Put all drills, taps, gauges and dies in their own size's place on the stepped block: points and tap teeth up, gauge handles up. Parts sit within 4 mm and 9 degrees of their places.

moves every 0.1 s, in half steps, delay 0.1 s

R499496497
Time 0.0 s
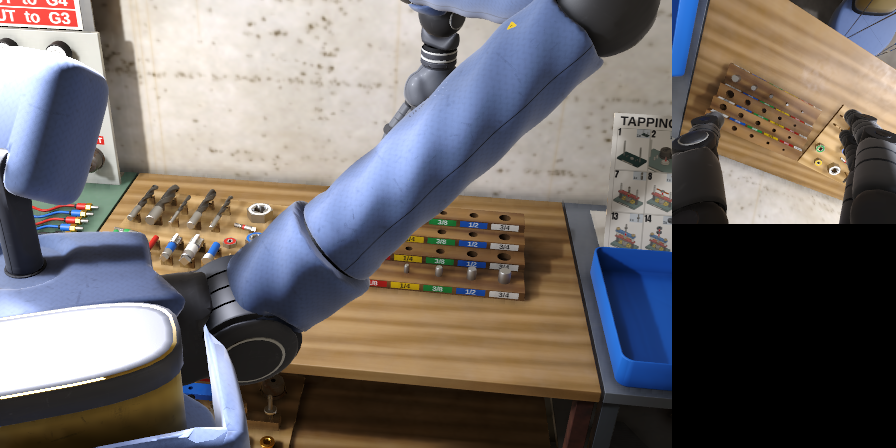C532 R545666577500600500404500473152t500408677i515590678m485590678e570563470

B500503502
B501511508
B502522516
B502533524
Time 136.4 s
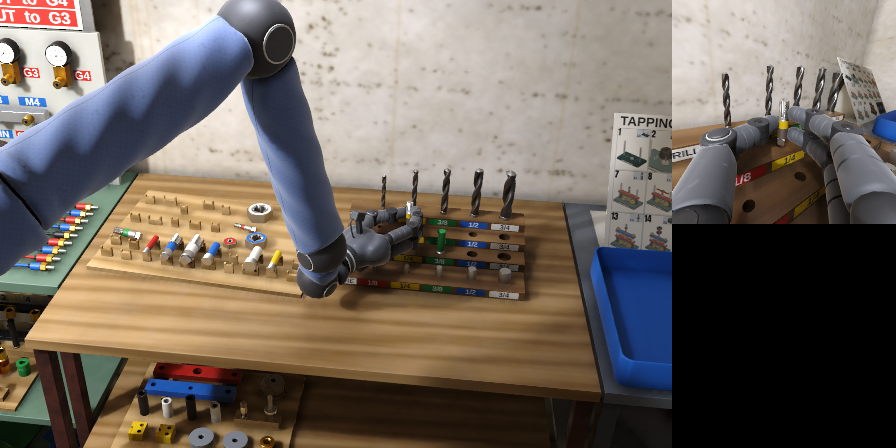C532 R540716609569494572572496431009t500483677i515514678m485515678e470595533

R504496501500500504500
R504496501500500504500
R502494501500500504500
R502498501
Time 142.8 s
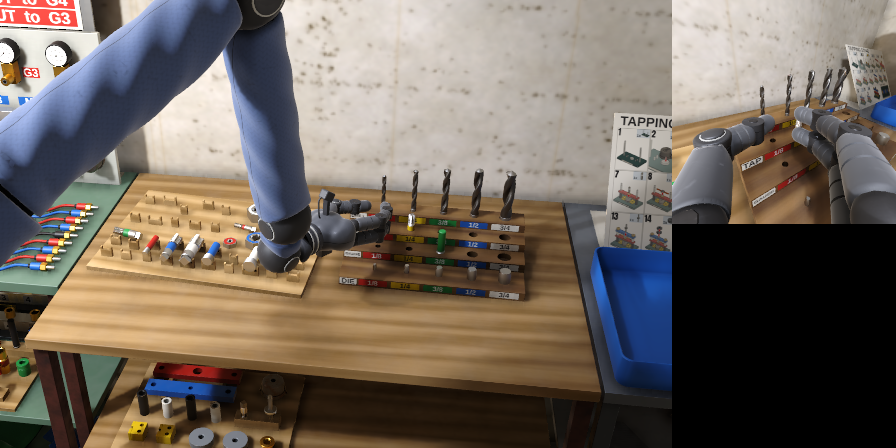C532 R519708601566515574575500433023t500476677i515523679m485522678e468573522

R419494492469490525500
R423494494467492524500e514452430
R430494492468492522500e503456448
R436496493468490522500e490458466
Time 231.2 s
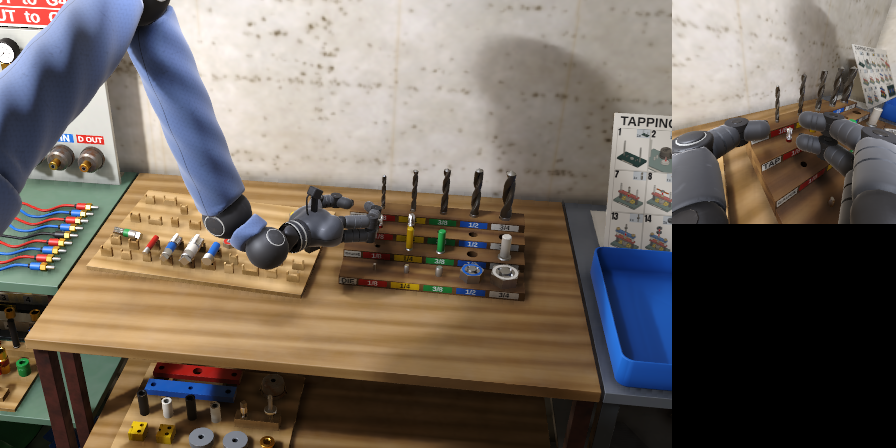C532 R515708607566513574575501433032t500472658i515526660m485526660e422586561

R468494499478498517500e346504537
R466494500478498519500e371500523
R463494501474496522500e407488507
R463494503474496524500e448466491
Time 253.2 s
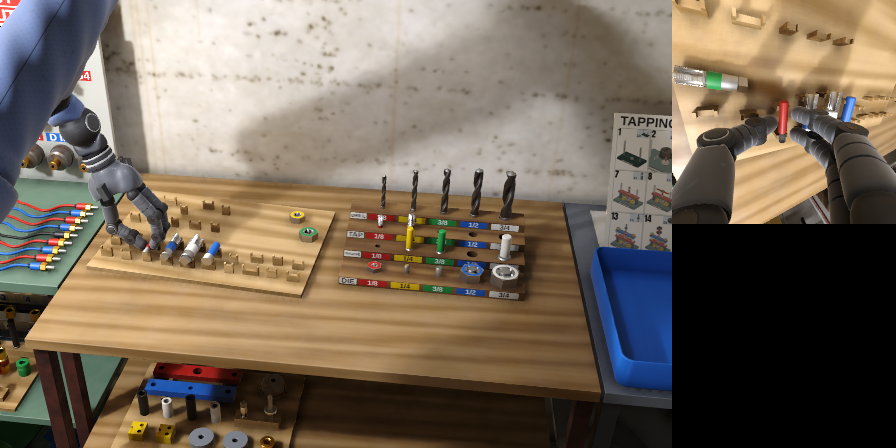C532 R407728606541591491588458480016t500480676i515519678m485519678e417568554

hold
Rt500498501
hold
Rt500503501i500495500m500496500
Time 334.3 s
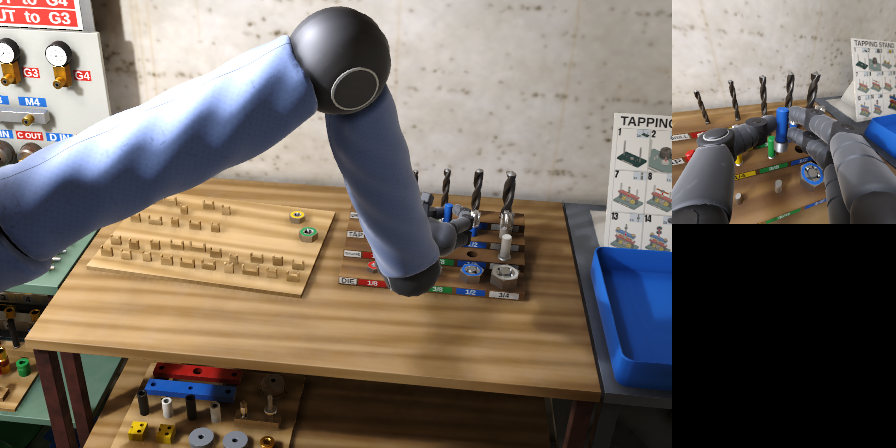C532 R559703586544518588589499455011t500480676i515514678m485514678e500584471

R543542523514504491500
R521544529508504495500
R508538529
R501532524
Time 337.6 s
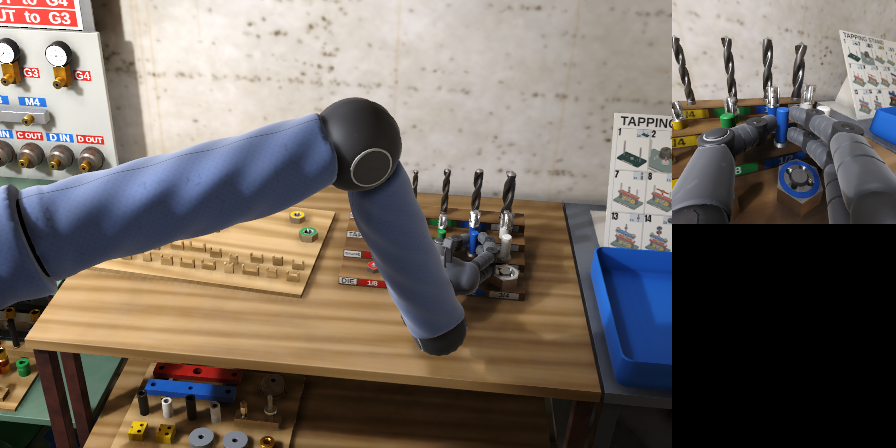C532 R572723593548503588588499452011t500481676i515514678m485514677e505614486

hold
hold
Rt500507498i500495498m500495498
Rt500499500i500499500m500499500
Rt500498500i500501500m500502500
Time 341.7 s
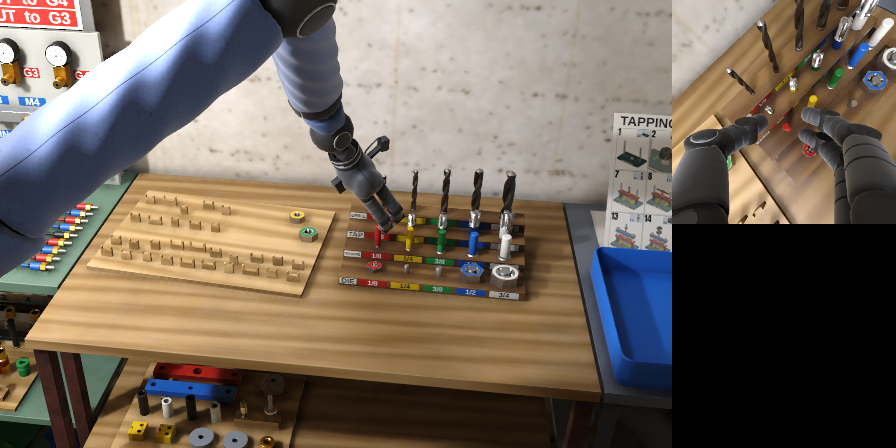C532 R523708603535586537551515416042t500467677i515532678m485532678e484563485

R427510540481540531500
R425512544481542531500
R420516546481546531500
R418520546483550532500
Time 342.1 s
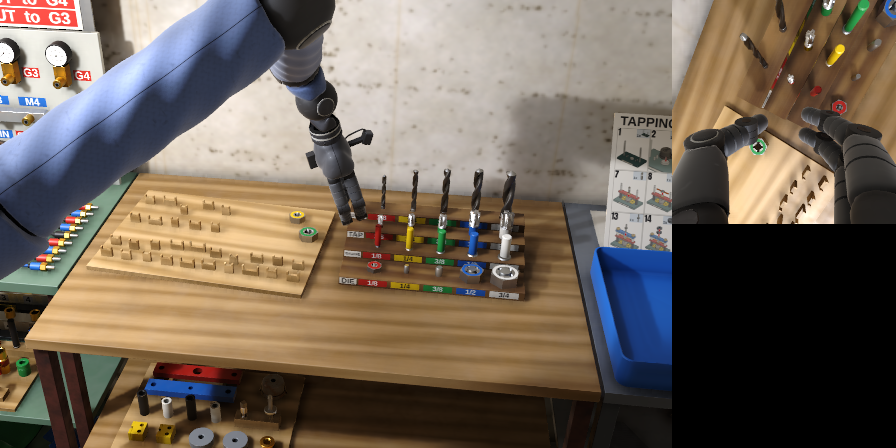C532 R507710611522596516522511403042t500467677i515532678m485532678e483573500

R427526540487546527500
R442530533491538522500
R462532520494524515500
R483528506497510507500
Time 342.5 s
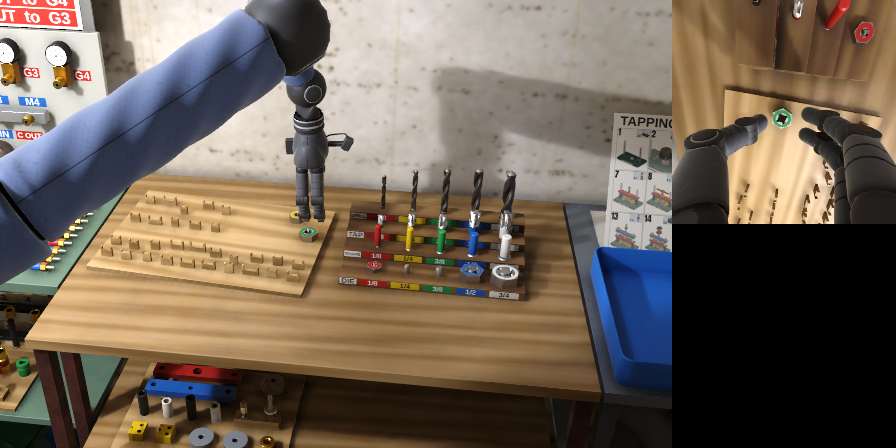C532 R491716620504600502486503401042t500467677i515532678m485532678e482588514

R494516498499504502500
hold
hold
hold
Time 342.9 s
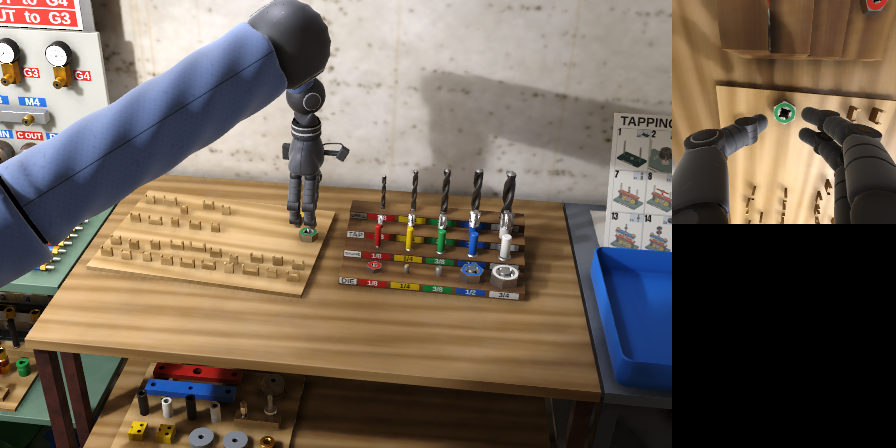C532 R489721621501600500481501402042t500467677i515532678m485532678e482592517

hold
hold
R501496496
R502496494
hold
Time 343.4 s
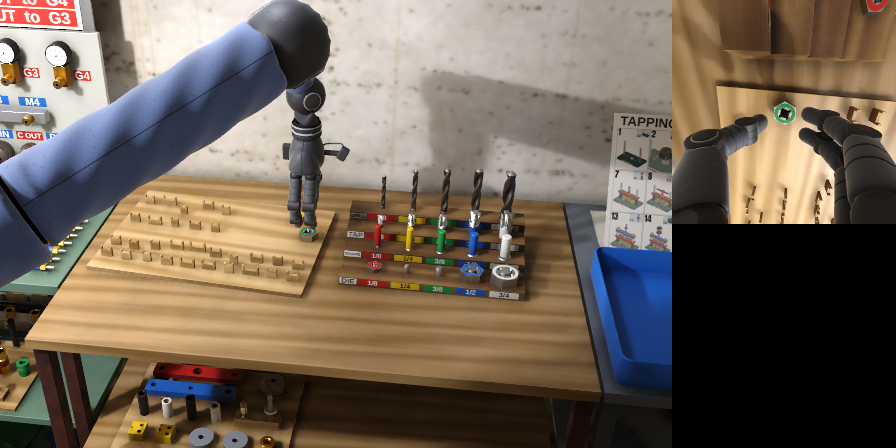C532 R489721621501600500481501402042t500467677i515532678m485532678e482592517

hold
hold
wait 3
R500510496502498501500
R498524495502496501500
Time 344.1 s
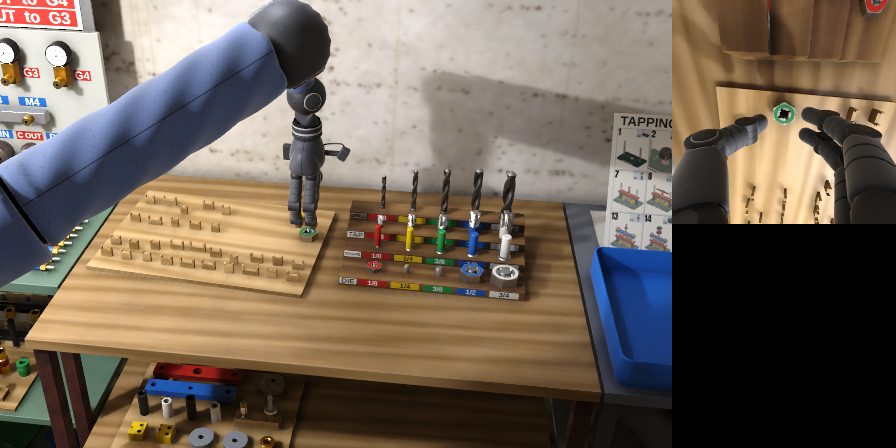C532 R489721621501600501481501402042t500467677i515532678m485532678e482592517

R498532495
R500532496500498500500
R500528496
R499520497
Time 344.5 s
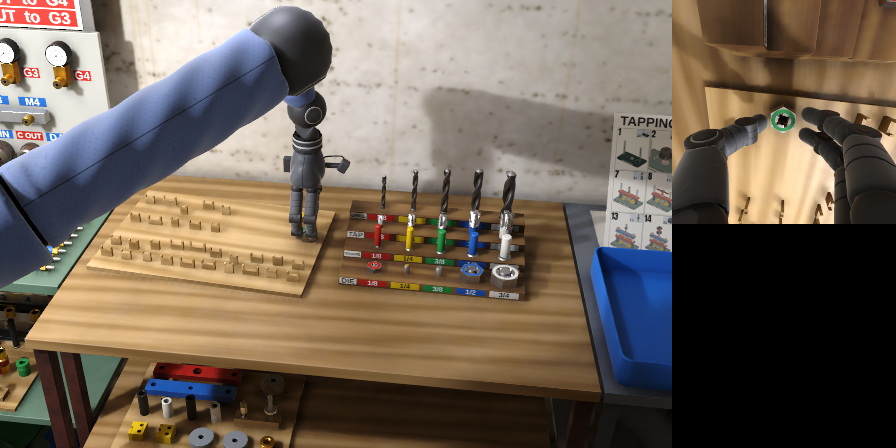C532 R489728621501600501483501401042t500467677i515532678m485532678e483595518

R499510497
hold
hold
hold
hold
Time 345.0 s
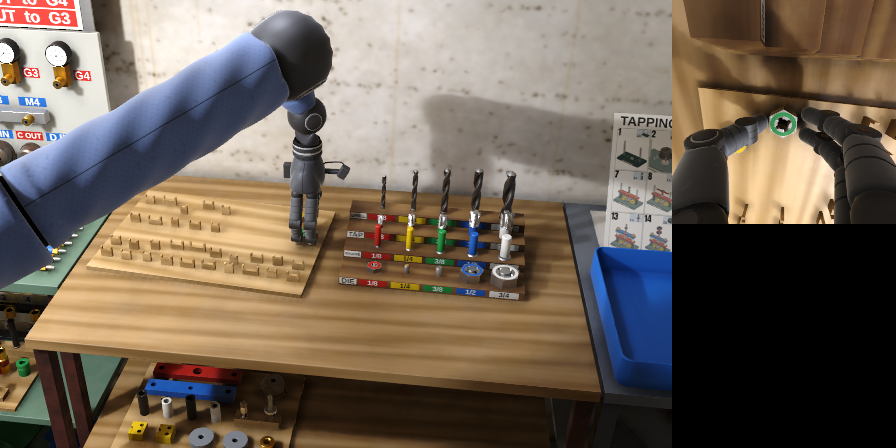C532 R489731621501600501483501401042t500467677i515532678m485532678e483597518

Rt500505500i500495500m500496500
Rt500506500m500495500
Rt500506500i500495500m500495500
Rt500500499i500494500m500495500
Ri500495500m500501500
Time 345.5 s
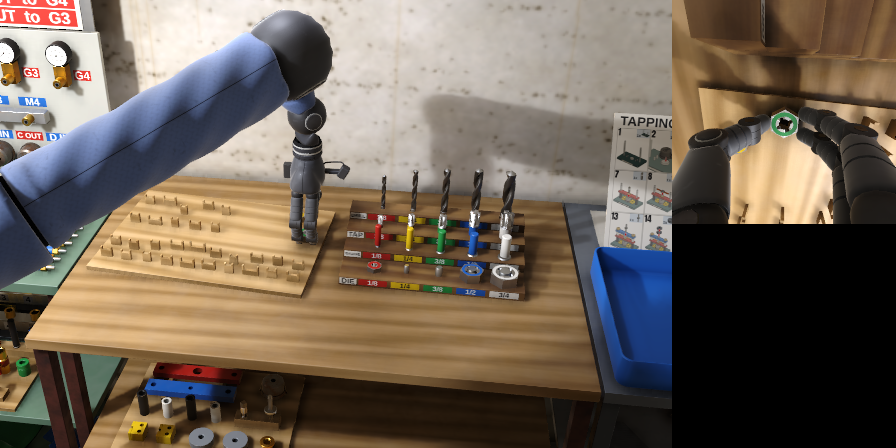C532 R489731621501600501483501401034t500472677i515528678m485528678e483597518

Rt500503499i500499499m500499499
Rt500510498i500498499m500496499
Rt500514497i500495498m500492498
Rt500510497m500493498
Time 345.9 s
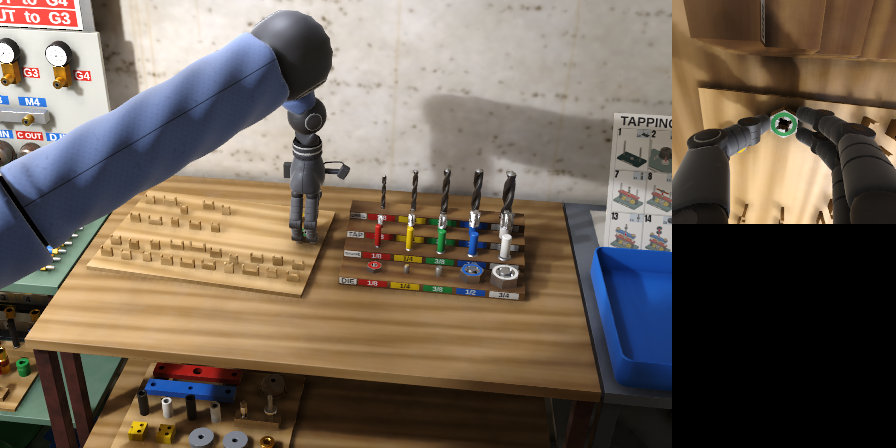C532 R489731621501600501483501401032t500472676i515526678m485527678e483597518

Rt500509497i500492498m500492498
Rt500509497m500491498
hold
Rt500510497
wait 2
Ri500492497m500490497
R497494497t500511496
Ri500491497
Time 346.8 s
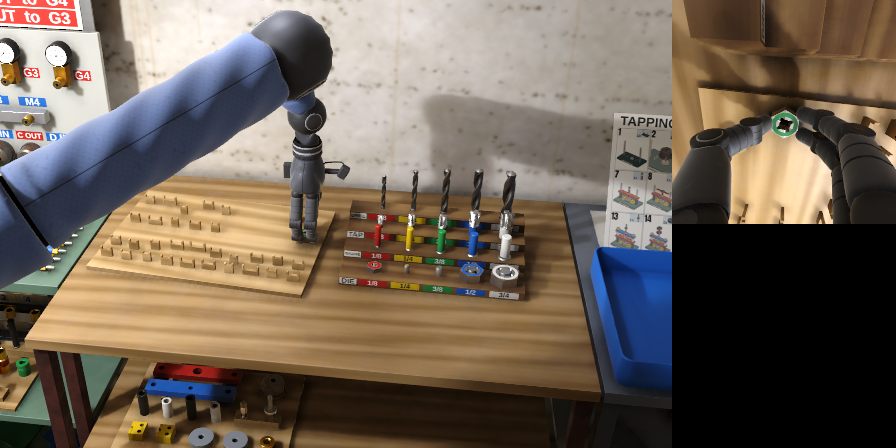C532 R489731621501600501483501401030t500474676i515525678m485527678e483597518

Rt500512496
hold
Rm500489497
R501488496
R500472496t500513496i500491497e500508504
R502450494500502500500
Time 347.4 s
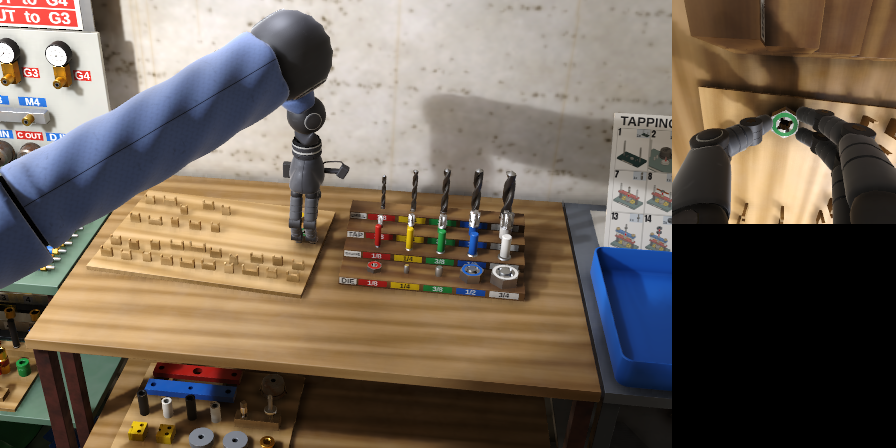C532 R489730621501600501483501401030t500474676i515525678m485527678e483596518

R509432493500504500500
R529424481500512500500
R553428467500524500500
R573440455499534502500
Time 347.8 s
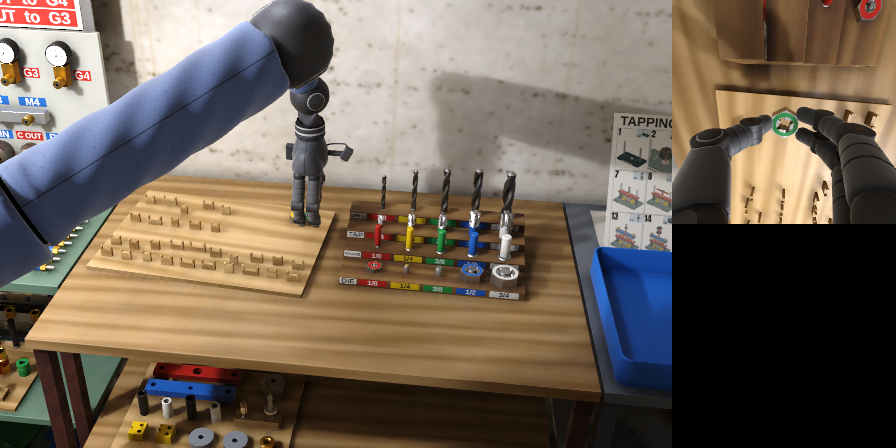C532 R492718619501600501479501402030t500474676i515525678m485527678e484590514

R583450451499538502500
R588458450500540500500
R588468448498540499500
R589476446498542499500e518512477
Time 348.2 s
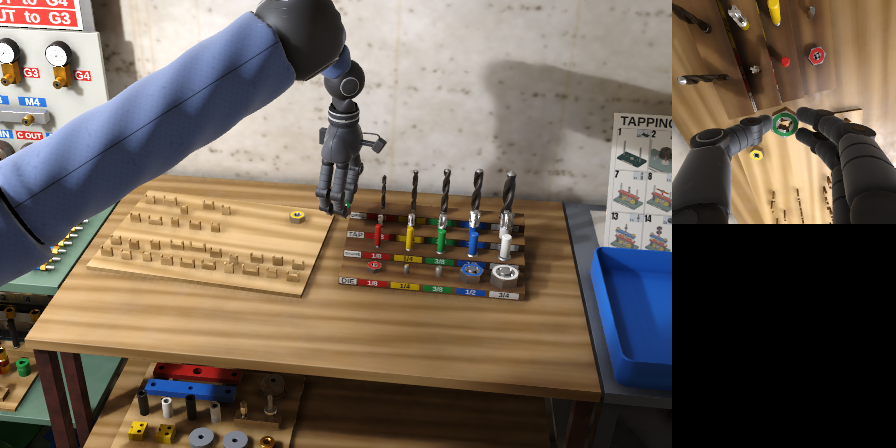C532 R509708609500600501453501412029t500474676i515525678m485527678e487584504

R592488445500542500500
R593500443500542500500
R593508443499542497500
R589520446499540497500
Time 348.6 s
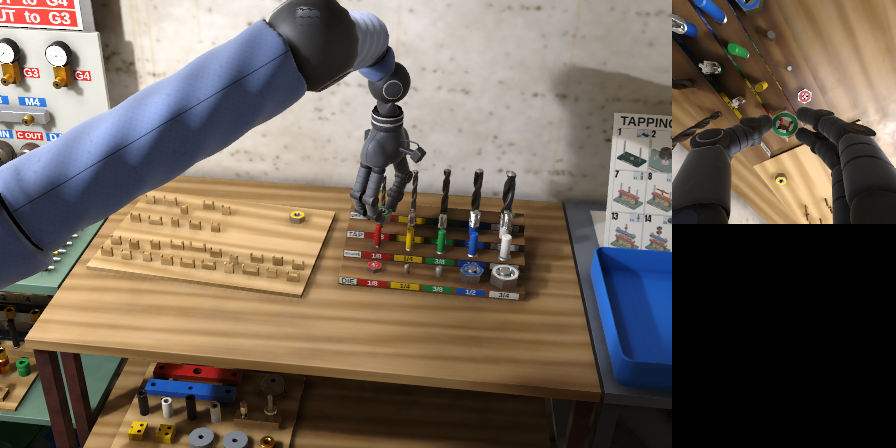C532 R529706598500600501428500430029t500474676i515525678m485527678e491585496

R586530450501540498500
R577538455501536498500
R564544461501530498500
R543544472499520497500
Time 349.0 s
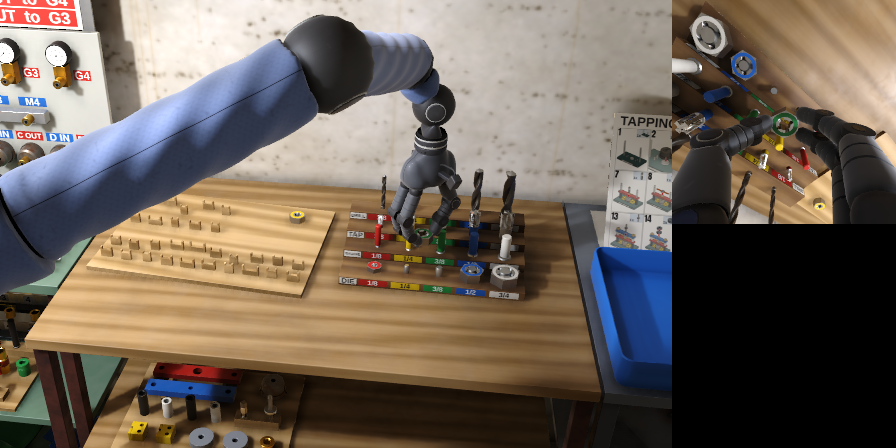C532 R548712587500600500411501454029t500474676i515525678m485527678e496591491

R521536485499510497500
R504524495501504498500
R498508499m500488496
hold
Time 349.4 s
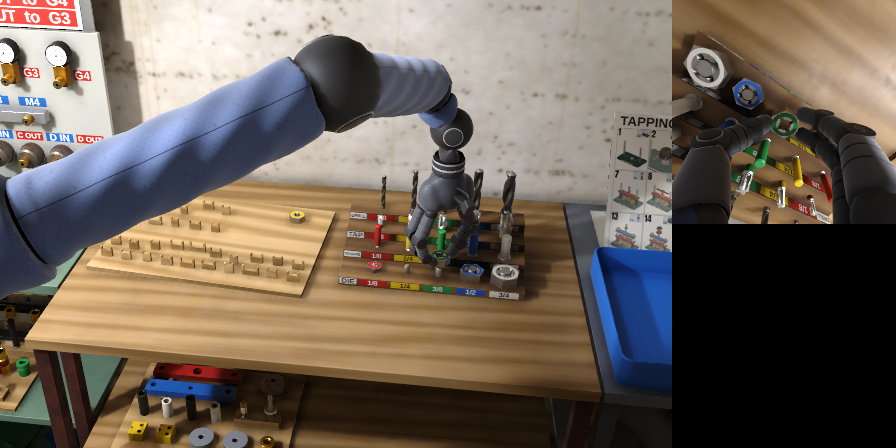C532 R554721583501600500407501464029t500474676i515525678m485527678e498596491

hold
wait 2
R496498500
R496498500
hold
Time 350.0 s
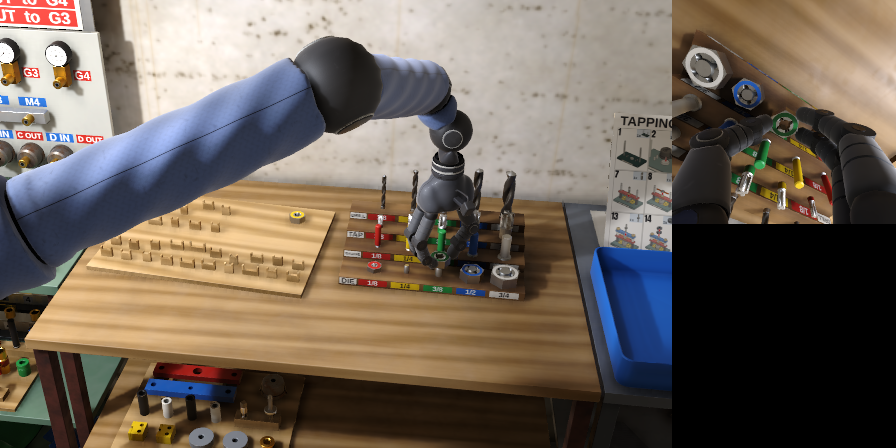C532 R554722583501600500407501464029t500474676i515525677m485527678e498596491

hold
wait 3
R499500497
R500504496501500498500
R499506497
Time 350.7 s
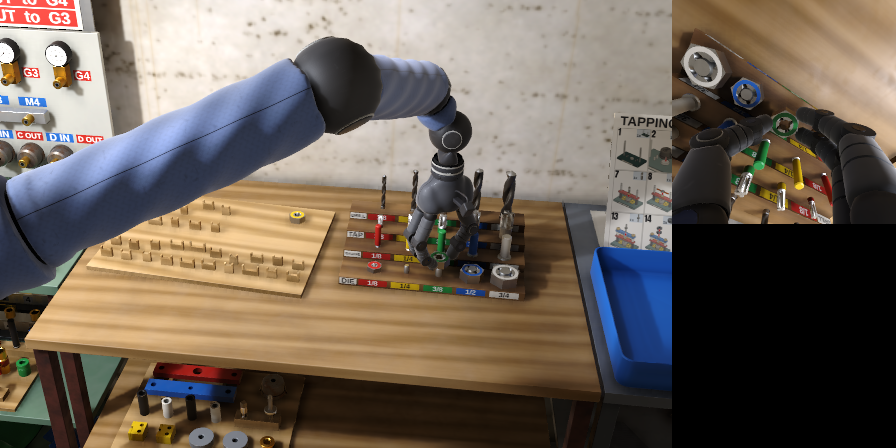C532 R554722583501600501407501464029t500474676i515525677m485527678e498596491

R499506497
R498506499
R498506499
R498508499e502528516
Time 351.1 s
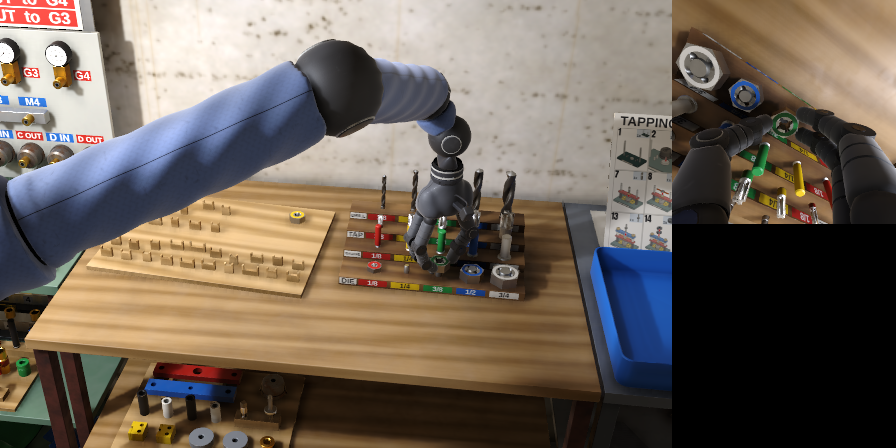C532 R554724583502600501407502464029t500474676i515525677m485527678e499597491

R499512497
R499514497
R496514499
R496508499
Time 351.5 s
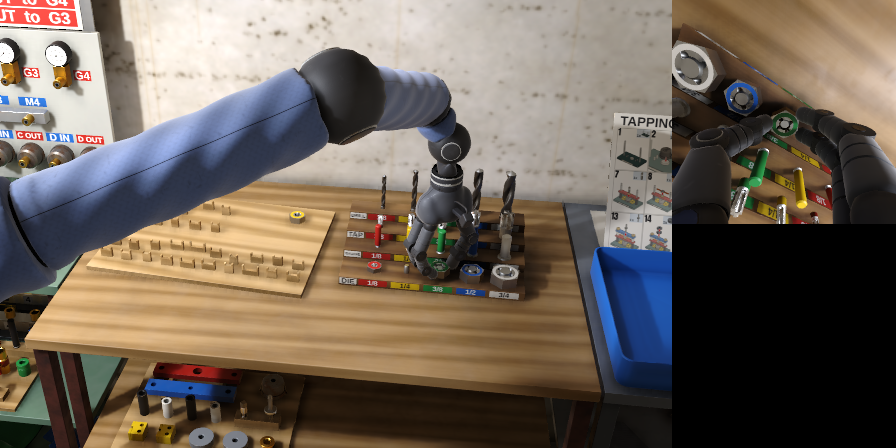C532 R555728583502600501407502464029t500474676i515525677m485527678e499600491

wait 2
Rt500510497i500494498m500491497
Rt500503499i500498499m500497499
Rt500499500i500501500m500501500
Rt500498500i500502500m500502500
Rt500497500i500503500m500503500
Rt500497500i500504500m500503500
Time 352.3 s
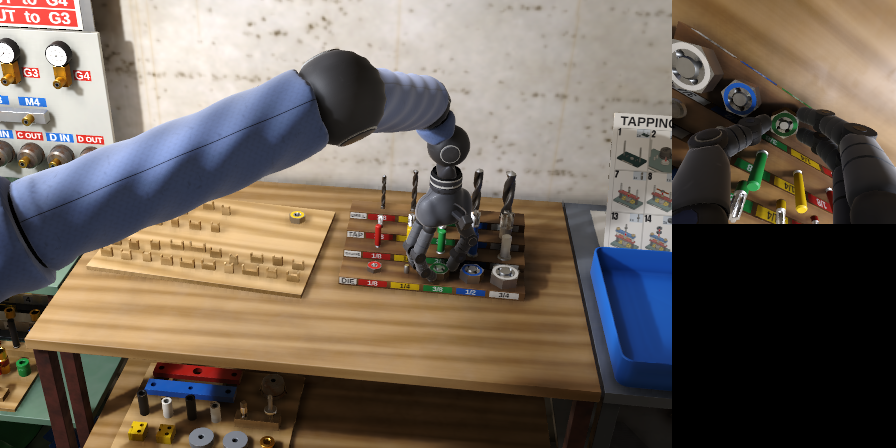C532 R554729583502600501407502464033t500472677i515526677m485528678e500600491

Rt500497500
Rt500497500m500501500
R498494499i500502500
R498480499
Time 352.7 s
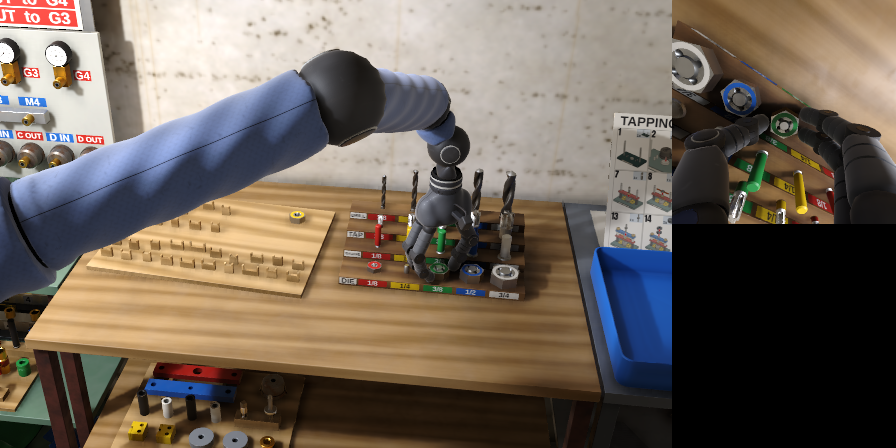C532 R554729583502600501407502464040t500468677i515530678m485531678e500600491

R498464499
R499458497m500501500
R497462497
R497478497
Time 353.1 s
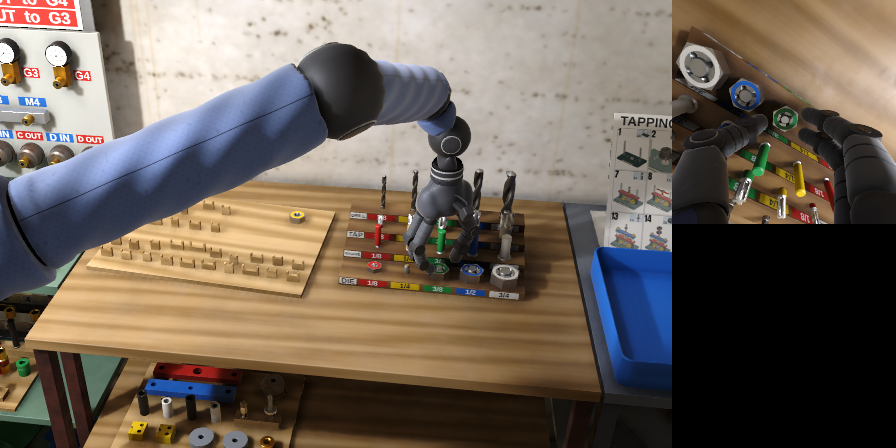C532 R555723583502600501407502464042t500467677i515531678m485531678e499597490

hold
hold
hold
R493478502t500502500i500498500m500498500
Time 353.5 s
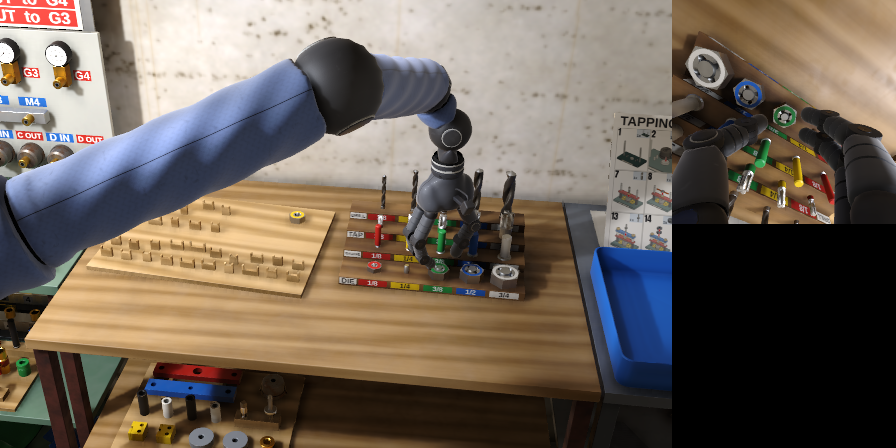C532 R555721583502600501407502464042t500467677i515531678m485532678e499596490

R486456508500496500500t500504499
R471438519500490500500t500502500
R454432531500484500500t500504499i500498500m500498500
R438432545500478500500t500499500i500500501m500500501
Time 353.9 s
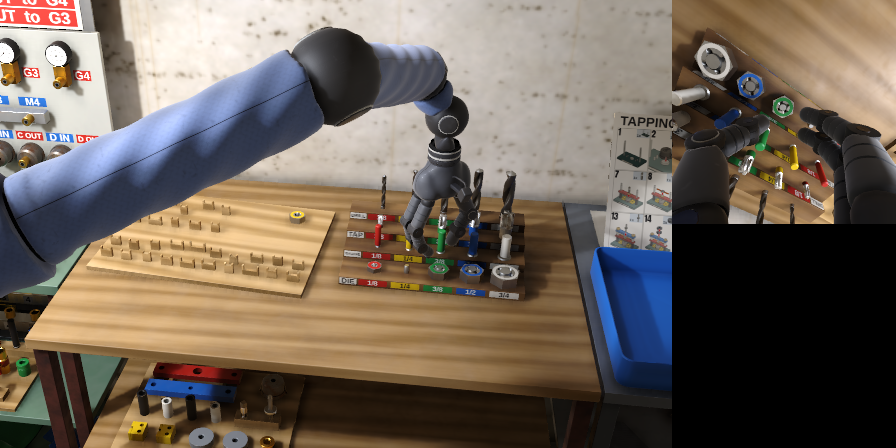C532 R552713585502600501408502460038t500470676i515530678m485530678e497592490

R429438552497474501500
R422444558497470501500i500501500
R421454560499470502500e470496555
R417462560499470502500
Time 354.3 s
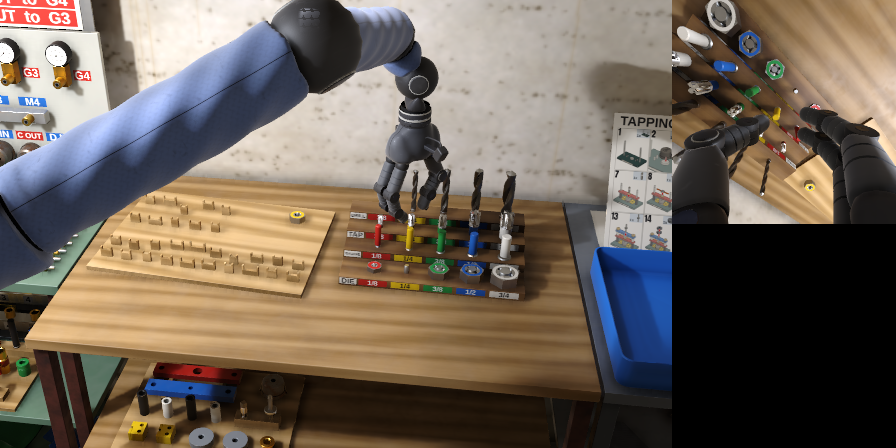C532 R538700596502600500417502444038t500469676i515530678m485530679e491584496

R416472562499468502500
R414484563499468502500
R414498563501468503500
R414512563502466501500
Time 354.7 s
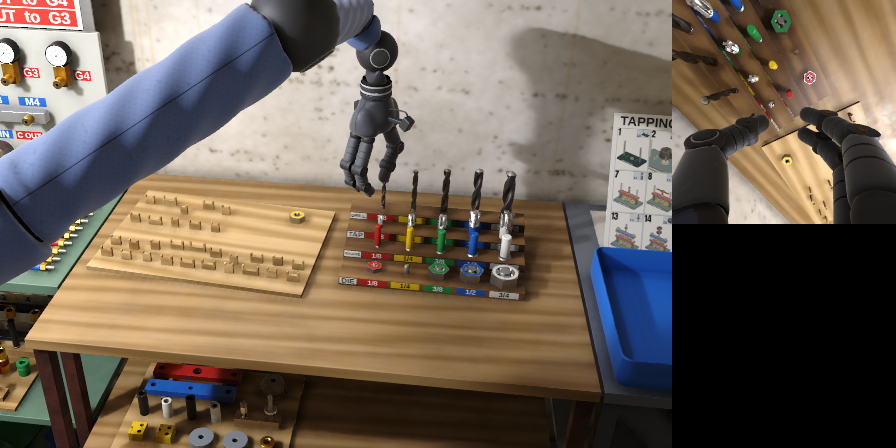C532 R520694610501600500433501426039t500469676i515530678m485530679e484581506

R417524560502468501500
R418534558500470500500
R421544555500470500500
R425552555502470501500
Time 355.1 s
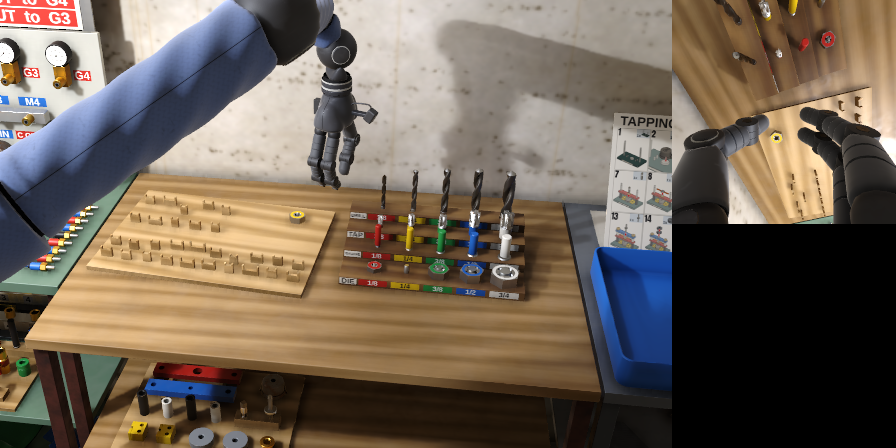C532 R502699625501600500452500412039t500469676i515530678m485530679e478584518

R432558549504474501500
R439560541504478501500
R452558531502482501500
R469550518502488501500e491554535
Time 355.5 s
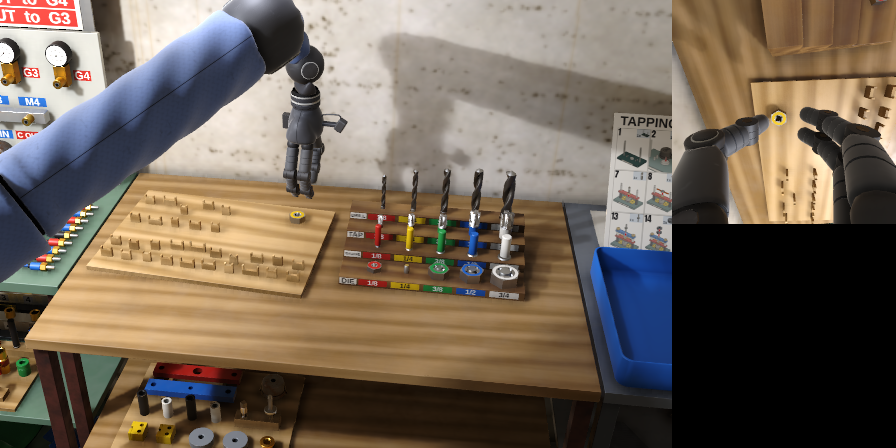C532 R487712636501600500471501404039t500469676i515530678m485530679e473592529

R484536507502494501500e498546521
R496516500
R499500497
hold
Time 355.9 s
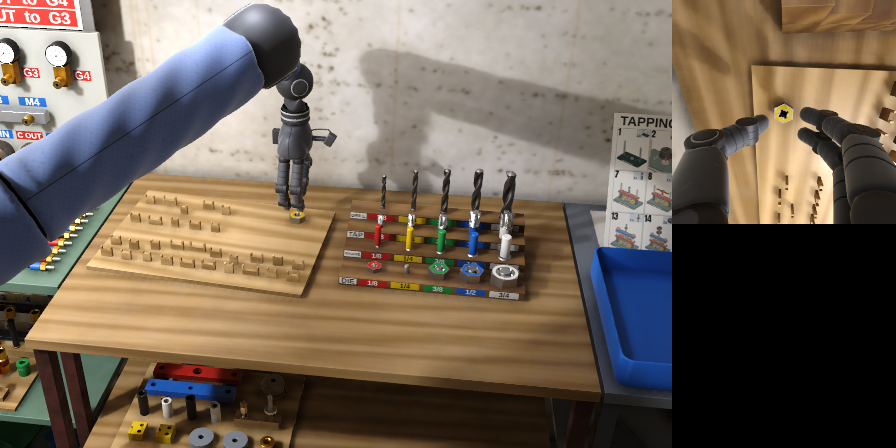C532 R483721639501600500476500403039t500469676i515530678m485530679e472599533

hold
hold
hold
R502496494
R503494493
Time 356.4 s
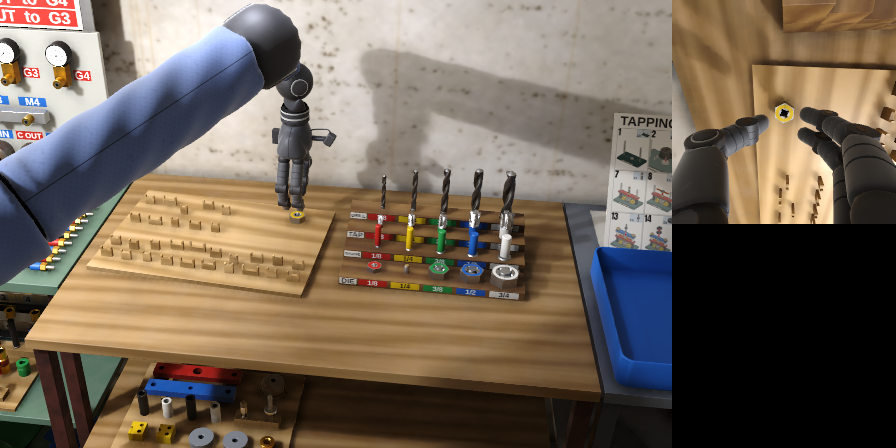C532 R483721640501600501476501403039t500469676i515530678m485530679e472599533

hold
hold
hold
hold
hold
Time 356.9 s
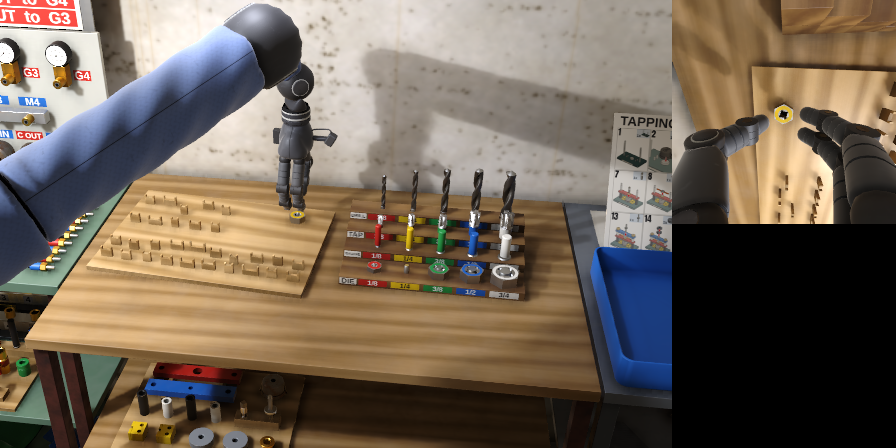C532 R483721639501600501476501403039t500469676i515530678m485530679e472598532

hold
R498510495
R496526494
R496534494
R497534497
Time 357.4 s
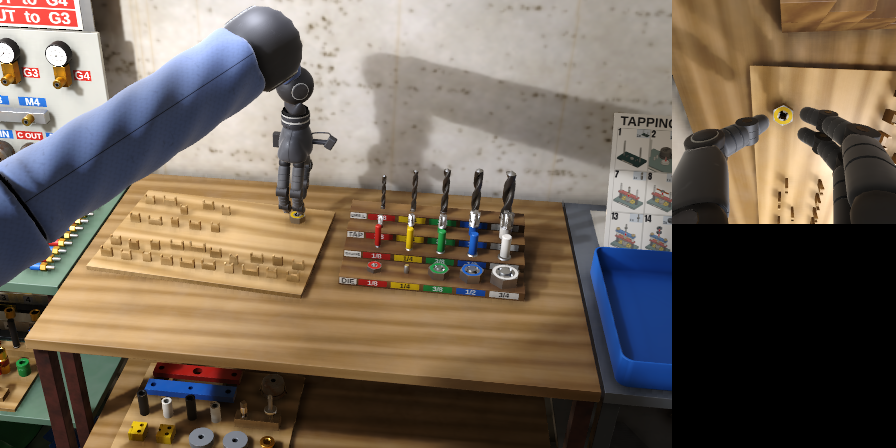C532 R483724639501600501476501403039t500469676i515530678m485530679e473600533

R499528497
R500520496
hold
hold
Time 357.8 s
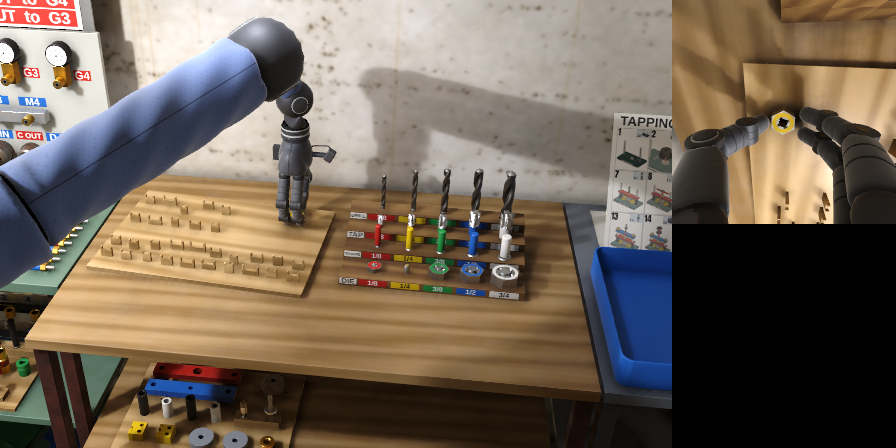C532 R483731639501600500476501403039t500469676i515530678m485530679e473604534

hold
Rt500504500i500496500m500494499
hold
R500498496i500496500m500494499
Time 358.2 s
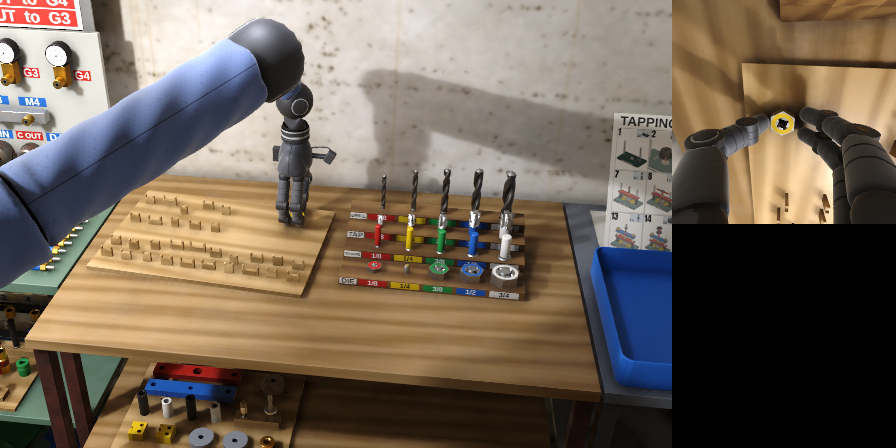C532 R483731639501600501476501403037t500470676i515529678m485529678e473604534

Rt500504500i500496500m500495500
Rt500499500i500496500m500496500
Ri500496500m500501500
Ri500496500
